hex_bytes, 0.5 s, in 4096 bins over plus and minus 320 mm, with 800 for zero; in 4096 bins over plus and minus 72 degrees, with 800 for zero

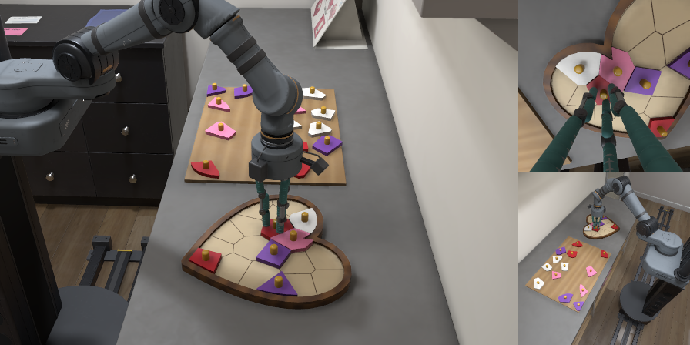R 34 785 974, 0 100 0, 38 0 -92, 27. Base. Camera 1622, 0 56 83, 100 0 0

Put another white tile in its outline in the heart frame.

80B7E979E800800800CA3800800800
